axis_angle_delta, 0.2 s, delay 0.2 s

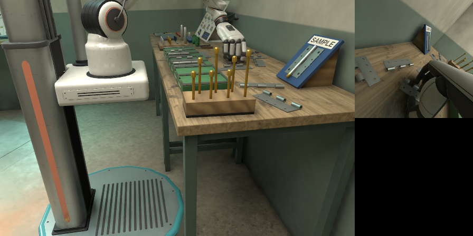R 629 273 818, 3 -3 -100, 26 -96 4, 26, tips 23 33 154, 23 99 157, 9 62 105, -14 57 94, -30 56 84. Base. Camera 165 -906 1118, 13 89 -43, 99 -16 -2

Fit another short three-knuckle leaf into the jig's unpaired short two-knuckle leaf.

position: 0.0 -0.1 0.0; rotation: -0.94 0.35 -0.05 0.2; gripper: 0.5; thumb: 0.1 1.4 -0.4; index: 0.2 -1.4 -0.5; middle: 0.0 0.0 -0.4; ring: 0.0 0.0 -0.4; little: 0.1 0.0 -0.3
